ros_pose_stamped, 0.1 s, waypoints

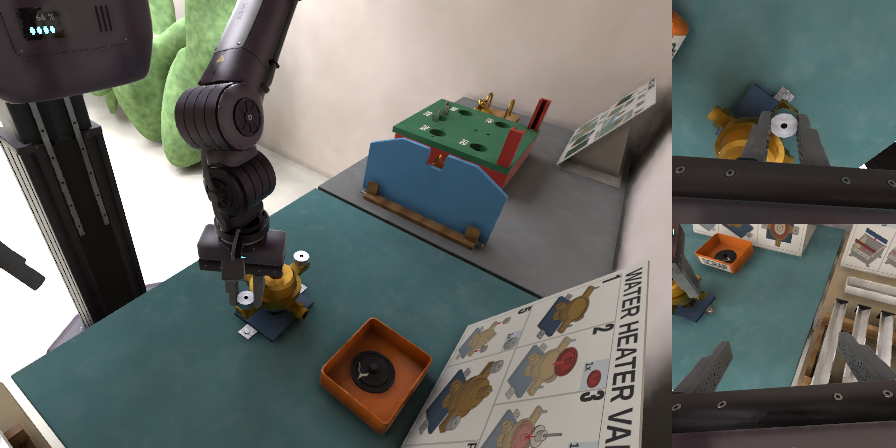R 385 -270 194, 74 30 -60, 42 -91 5, 110. L 494 -13 90, 0 0 -100, -81 -59 0, 25. Base. Camera 799 -279 548, -42 68 -61, 80 59 11
right_pose: {position: {x: 0.3852, y: -0.2703, z: 0.1935}, orientation: {x: -0.872, y: -0.204, z: -0.439, w: 0.071}}
right_gripper: {position: 0.1100}
left_pose: {position: {x: 0.4936, y: -0.0134, z: 0.0897}, orientation: {x: -0.890, y: 0.455, z: 0.002, w: 0.001}}
left_gripper: {position: 0.0251}
base: {forward: 0.0000, left: 0.0000, turn_left: 0.000}

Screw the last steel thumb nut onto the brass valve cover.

right_pose: {position: {x: 0.3850, y: -0.2702, z: 0.1941}, orientation: {x: -0.872, y: -0.204, z: -0.440, w: 0.071}}
left_pose: {position: {x: 0.4939, y: -0.0140, z: 0.0881}, orientation: {x: -0.695, y: 0.719, z: 0.001, w: 0.002}}
left_gripper: {position: 0.0001}
base: {forward: 0.0003, left: -0.0003, turn_left: 0.000}
